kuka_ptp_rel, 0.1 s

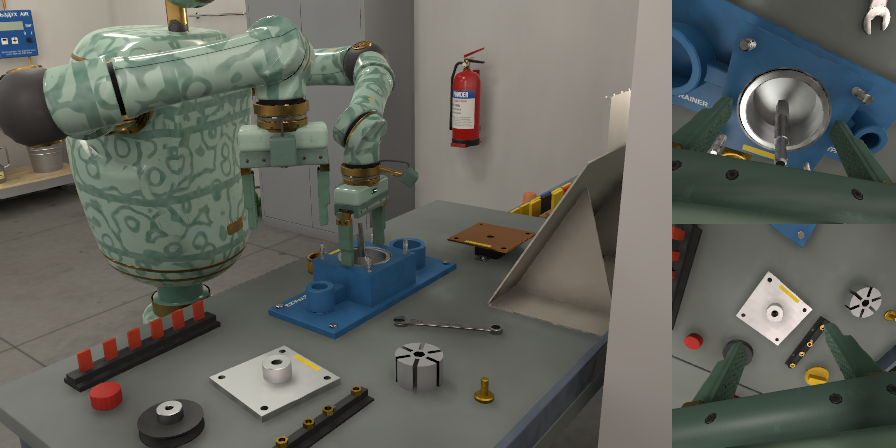R joints 111 67 -93 106 -124 121 -117, 448 -357 230, 0 0 -100, 91 42 0, 82. L joints 102 -4 -109 78 124 -86 96, 451 -72 85, 0 0 -100, -17 -99 -1, 103. Torso joints 331. Base. Camera 822 -1116 491, -36 88 -31, 93 36 -4

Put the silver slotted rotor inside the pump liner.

R: PTP_REL {A1 -2.64, A2 -2.61, A3 0.22, A4 -3.58, A5 -0.07, A6 -2.62, A7 2.76}
L: PTP_REL {A1 1.60, A2 1.21, A3 0.54, A4 1.69, A5 1.30, A6 -0.80, A7 0.48}
L: GRIP(108.4)
